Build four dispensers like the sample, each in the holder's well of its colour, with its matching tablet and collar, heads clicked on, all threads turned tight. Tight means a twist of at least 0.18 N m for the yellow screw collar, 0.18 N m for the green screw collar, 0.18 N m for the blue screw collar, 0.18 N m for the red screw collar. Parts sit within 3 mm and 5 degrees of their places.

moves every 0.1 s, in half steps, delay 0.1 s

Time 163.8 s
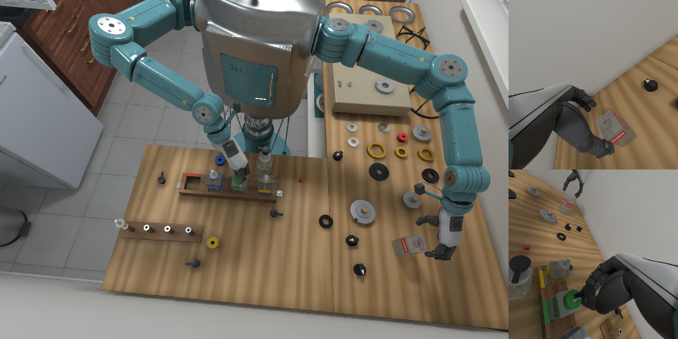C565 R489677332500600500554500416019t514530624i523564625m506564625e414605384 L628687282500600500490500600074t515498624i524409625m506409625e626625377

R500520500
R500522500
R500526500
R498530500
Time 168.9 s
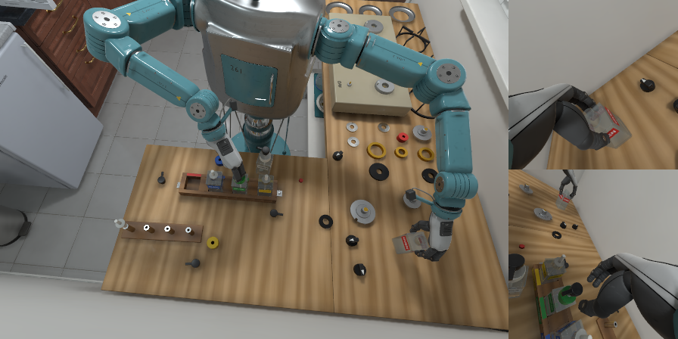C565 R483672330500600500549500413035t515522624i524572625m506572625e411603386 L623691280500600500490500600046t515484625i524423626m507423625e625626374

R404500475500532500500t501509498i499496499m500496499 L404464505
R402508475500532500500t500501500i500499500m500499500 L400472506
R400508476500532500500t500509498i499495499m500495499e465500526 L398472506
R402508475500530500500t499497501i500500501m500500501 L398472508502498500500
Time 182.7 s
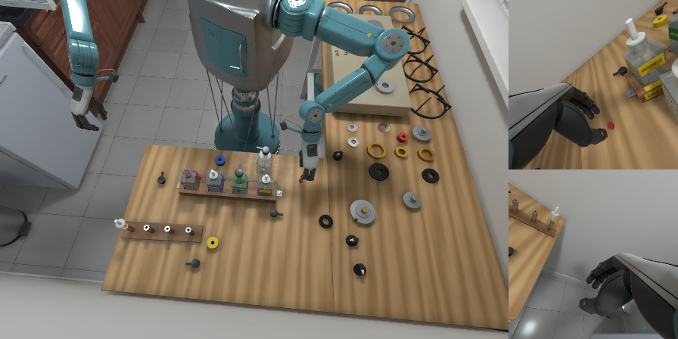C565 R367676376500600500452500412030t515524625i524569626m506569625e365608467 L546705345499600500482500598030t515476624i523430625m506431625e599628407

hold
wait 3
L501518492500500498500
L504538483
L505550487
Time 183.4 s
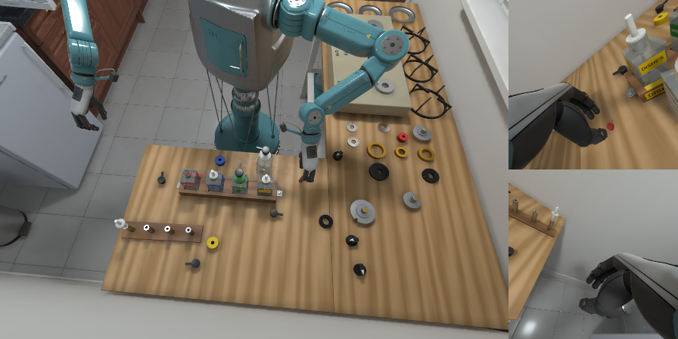C565 R367676376500600500452500412030t515524625i524569626m506569625e365608467 L546707343500600500482500598030t515476624i523430625m506431625e599628405

L504550496t500496500i500502500m500502500
L502546498t500494500i500504500m500504500
L500542500
L498526500i500504500m500504500
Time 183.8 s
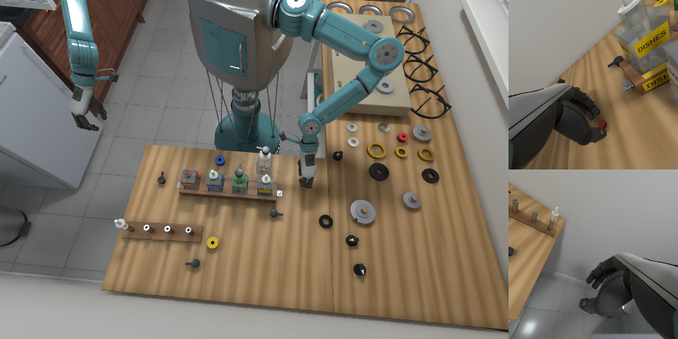C565 R367676376500600500452500412030t515524625i524569626m506569625e365608467 L547718342500600500482500598023t515472624i523433625m506433625e595629400

L500508500i501500500m500501500
Lt500494499i500502500m500502500
Lt500495499
Lt500495499i500502500m500502500
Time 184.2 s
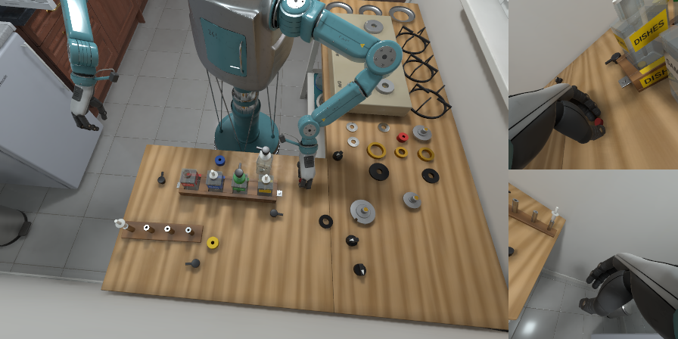C565 R367676376500600500452500412030t515524625i524569626m506569625e365608467 L547720342500600500482500598018t515469624i524435625m506435625e594630398

Lt500501500
Lt500499501i500504500m500504500
Lm500504500
Lt500497500i500504500m500504500
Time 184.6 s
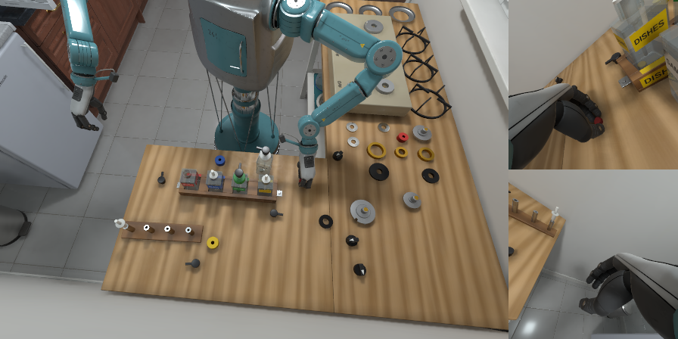C565 R367676376500600500452500412030t515524625i524569626m506569625e365608467 L547720342500600500482500598012t515466624i524438625m506439625e594630398

Lt500500499i500501500m500499500
Lt500496498i500501499m500501499
Lt501493498i499502499m500502499
hold
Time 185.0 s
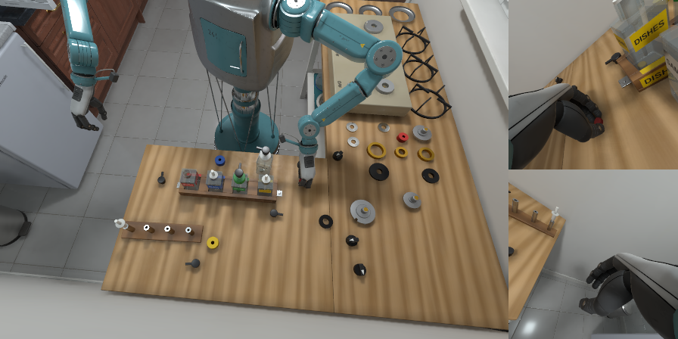C565 R367676376500600500452500412030t515524625i524569626m506569625e365608467 L547720342500600500482500598010t515465624i524439625m506440625e594630398

hold
Lt500496499i500503499m500503499
hold
hold
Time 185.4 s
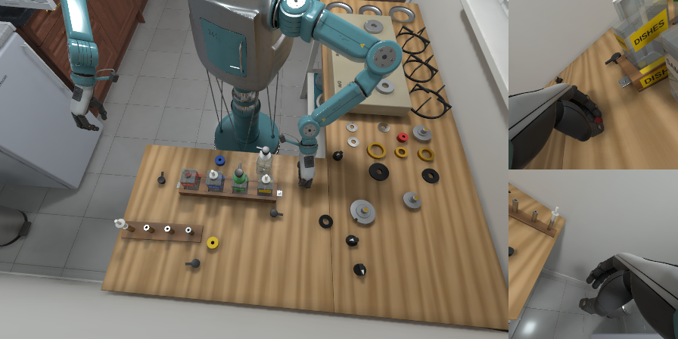C565 R367676376500600500452500412030t515524625i524569626m506569625e365608467 L547720342500600500482500598009t515464624i524439625m506440625e594630398

L500474500
L500442500
L500416500
L500400500
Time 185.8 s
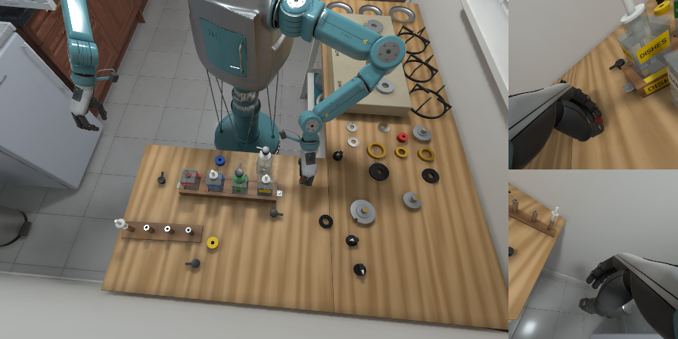C565 R367676376500600500452500412030t515524625i524569626m506569625e365608467 L547712342500600500482500598009t515464624i524440625m507440625e596629401

L500392498
L498390500e515498528
L498390500e511504521
L496394498
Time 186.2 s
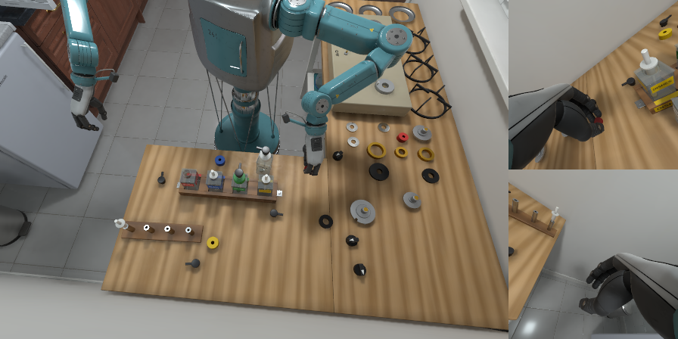C565 R367676376500600500452500412030t515524625i524569626m506569625e365608467 L547688342500600500482500598009t515464624i524440625m507440625e601627409

L471406497502506500500
L443426497502512500500
L415458494500518498500
L396488492500522498500
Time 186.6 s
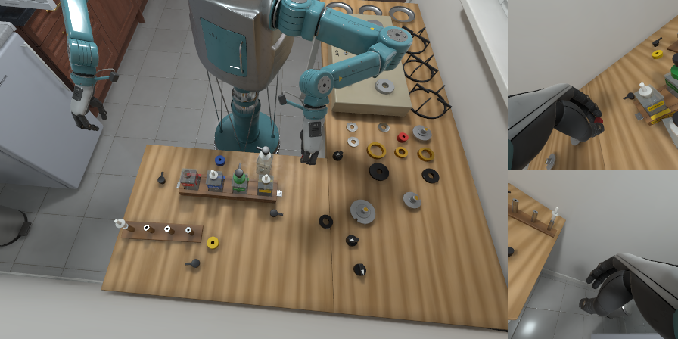C565 R368676376500600500452500412030t515524625i524569626m506569625e365608467 L541671342500600500487500599009t515464624i524440625m507440625e599626406

L390502491500524500500
L390504491500524502500
L390504493500524502500
L390504493500524500500e428486436
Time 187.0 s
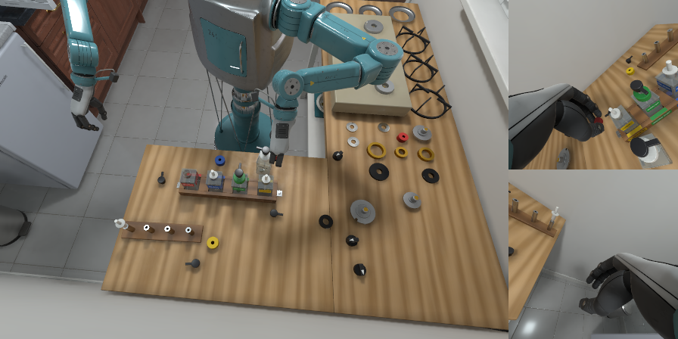C565 R367676376500600500452500412030t515524625i524569626m506569625e365608467 L515669340501600500506500600009t515464624i524440625m507440625e588624390

L390504493500522500500e422484441
L390504493498522502500e423486449
L390504493500524502500e422492455
L390502493500524500500
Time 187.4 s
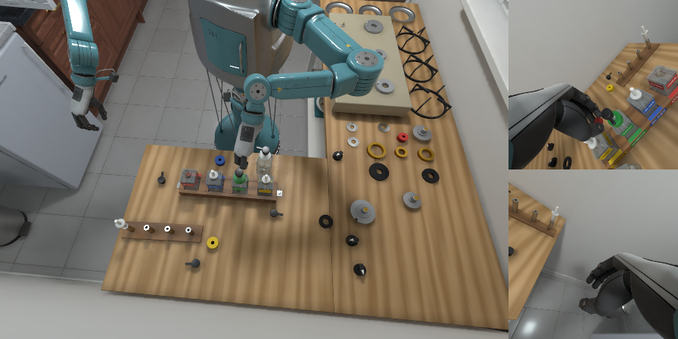C565 R367676376500600500452500412030t515524625i524569626m506569625e365608467 L494670338501600500521500598009t515464624i524440625m507440625e571621377

L393504495500524500500
L392504493498524502500
L390504493498524502500
L392506493500524500500
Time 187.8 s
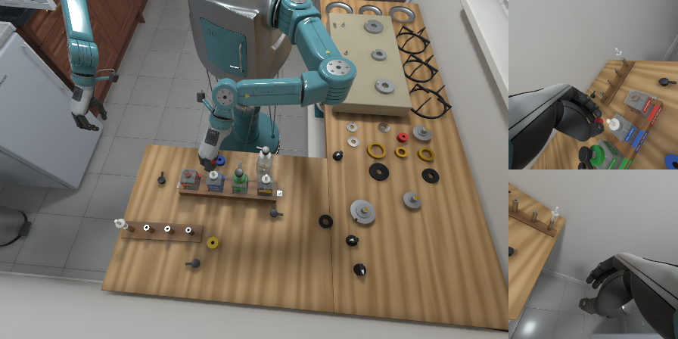C565 R367676376500600500452500412030t515524625i524569626m506569625e365608467 L467671336501600500541500591009t515464624i524440625m507440625e552621369

L399520494500524500500e418506490
L413534494498522502500e429512494
L447546496498514502500
L479546496500506502500
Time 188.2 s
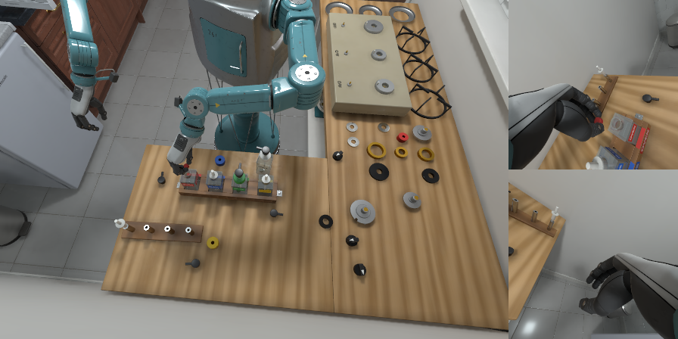C565 R367676376500600500452500412030t515524625i524569626m506569625e365608467 L446676335501600500555499583009t515464624i524440625m507440625e534623366

L496530498
L500512500
hold
L502500500t501495499
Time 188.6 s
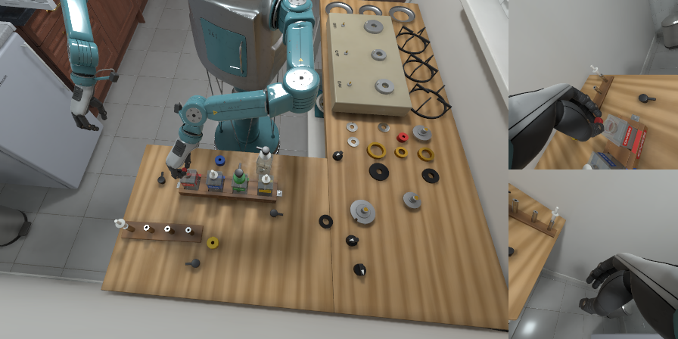C565 R367676376500600500452500412030t515524625i524569626m506569625e365608467 L445682335500600500556499583009t515464624i524440625m507440625e531626366

hold
hold
hold
hold
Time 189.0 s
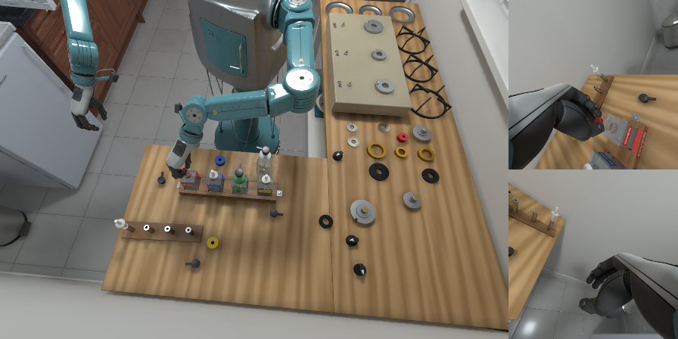C565 R367676376500600500452500412030t515524625i524569626m506569625e365608467 L445682335500600500556500583009t515464624i524440625m507440625e531626366

hold
L498514504498502500500
L497528508
L497532506
L498526502t501496499
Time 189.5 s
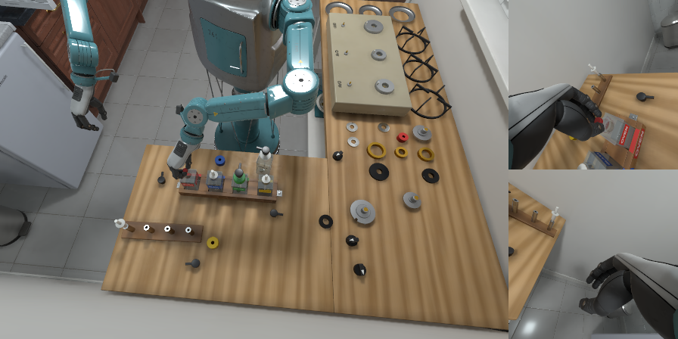C565 R367676376500600500452500412030t515524625i524569626m506569625e365608467 L445686336500600499557500582009t515464624i524440625m507440625e531628366

L500516500t500499500i500501500m500501500
Lt500501500i500499500m500499500
Lt500501500i500498500m500498500
Lt500502500i500498500m500498500
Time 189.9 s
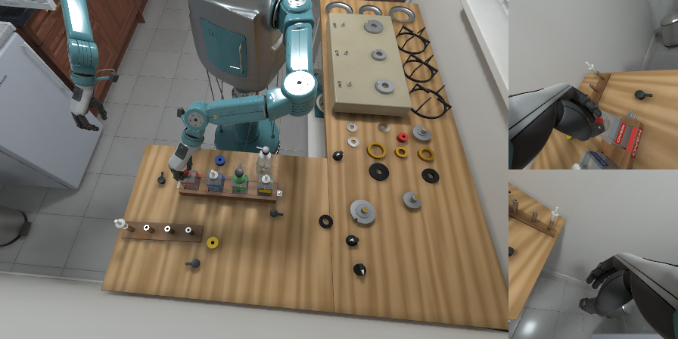C565 R367676376500600500452500412030t515524625i524569626m506569625e365608467 L445688336500600499557500582011t515466624i524439625m507439625e531630366

Lt500502500i500497500m500497500
Lt500507500i500494500m500494500
Lt500508500m500494500
hold
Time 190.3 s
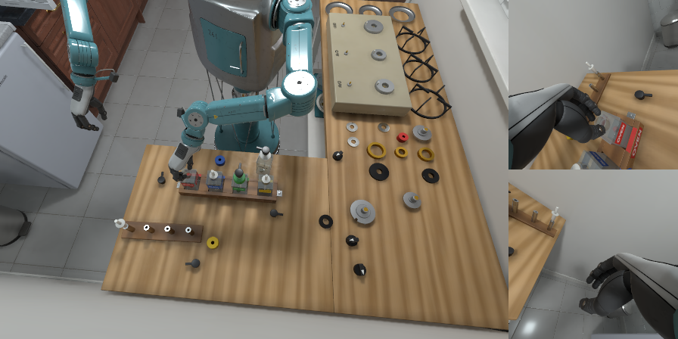C565 R367676376500600500452500412030t515524625i524569626m506569625e365608467 L444688336500600499557500582018t515468624i524435625m507436625e531630366

hold
hold
hold
hold
